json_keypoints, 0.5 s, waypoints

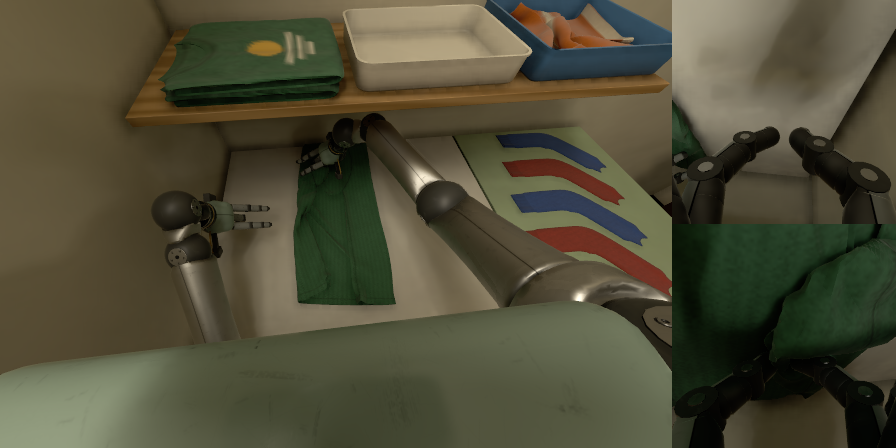R 762 -36 785, 41 26 -87, -27 95 15, 8, tips 0 -14 144, 23 92 137, 0 12 146, -23 94 136. L 501 244 852, 46 -4 -89, 1 100 -4, 7, tips 0 13 145, 23 -101 130, 0 -11 146, -23 -99 132. Base. Head -6 59. Camera 123 -7 1412, 51 -6 -86, -11 -99 0
{"right": {"points": [711.9, -66.3, 890.1, 765.4, -48.8, 783.2, 757.8, -22.4, 787.3], "thumb": [0.0, -13.6, 144.2], "index": [23.0, 91.7, 137.4], "middle": [0.0, 11.9, 145.7], "ring": [-23.0, 94.2, 136.3]}, "left": {"points": [445.0, 249.7, 957.9, 500.7, 257.8, 851.1, 500.4, 231.1, 852.3], "thumb": [0.0, 13.4, 145.1], "index": [23.0, -101.4, 130.3], "middle": [0.0, -11.0, 146.4], "ring": [-23.0, -98.9, 132.5]}, "base": [0.0, 0.0, 0.000], "head": [-0.110, 1.026]}

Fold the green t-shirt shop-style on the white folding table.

{"right": {"points": [701.3, -70.0, 922.2, 761.0, -55.6, 817.4, 749.4, -19.9, 822.5], "thumb": [0.0, -20.1, 145.3], "index": [23.0, 102.9, 129.0], "middle": [0.0, 18.5, 147.2], "ring": [-23.0, 102.3, 129.1]}, "left": {"points": [444.9, 249.6, 958.1, 500.6, 257.9, 851.3, 500.3, 230.9, 852.4], "thumb": [0.0, 12.9, 144.9], "index": [23.0, -102.9, 128.9], "middle": [0.0, -11.2, 146.4], "ring": [-23.0, -102.1, 129.2]}}
